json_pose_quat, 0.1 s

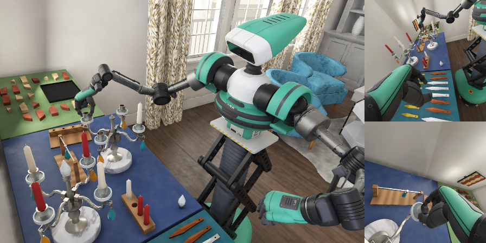R 574 -448 265, -2 4 -100, 86 -51 -4, 13, tips 16 28 124, 15 66 125, 7 45 63, -10 43 56, -22 42 51. L 399 421 348, -23 -17 -96, -40 91 -6, 14, tips 16 -26 124, 15 -67 125, 6 -43 74, -10 -40 66, -21 -39 59. Base. Camera 897 590 891, -56 -64 -52, -78 62 9
{"right": {"position": [0.574, -0.448, 0.265], "rotation": [0.021, -0.869, -0.495, -0.001], "gripper": 0.013, "thumb": [0.016, 0.028, 0.124], "index": [0.015, 0.066, 0.125], "middle": [0.007, 0.045, 0.063], "ring": [-0.010, 0.043, 0.056], "little": [-0.022, 0.042, 0.051]}, "left": {"position": [0.399, 0.421, 0.348], "rotation": [0.130, 0.198, -0.970, 0.060], "gripper": 0.014, "thumb": [0.016, -0.026, 0.124], "index": [0.015, -0.067, 0.125], "middle": [0.006, -0.043, 0.074], "ring": [-0.010, -0.040, 0.066], "little": [-0.021, -0.039, 0.059]}, "base": [0.000, 0.000, 0.000]}

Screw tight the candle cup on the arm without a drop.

{"right": {"position": [0.575, -0.447, 0.265], "rotation": [0.021, -0.899, -0.437, 0.004], "gripper": 0.000, "thumb": [0.019, 0.062, 0.110], "index": [0.021, 0.032, 0.110], "middle": [0.007, 0.045, 0.062], "little": [-0.022, 0.042, 0.052]}, "left": {"position": [0.399, 0.422, 0.348], "gripper": 0.013, "thumb": [0.015, -0.026, 0.124], "middle": [0.007, -0.043, 0.074], "ring": [-0.010, -0.040, 0.065], "little": [-0.022, -0.039, 0.059]}}
